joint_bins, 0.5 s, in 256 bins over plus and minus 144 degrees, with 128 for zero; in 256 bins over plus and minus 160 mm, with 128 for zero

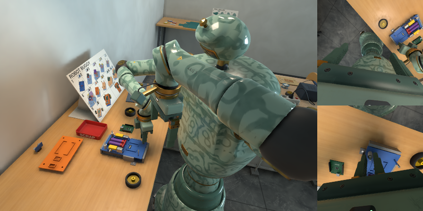R joints 80 42 -95 140 -147 110 68, 296 -140 71, 0 0 -100, 7 100 0, 18. L joints 142 33 -98 121 162 -104 117, 333 102 350, 0 0 -100, 0 -100 0, 110. Torso joints 294. Base. Camera 530 480 728, -35 -74 -57, -92 37 9

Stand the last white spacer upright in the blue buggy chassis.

131 127 131 115 135 126 118 41 128 128 128 128 128 128 128 255 128 128 128 128
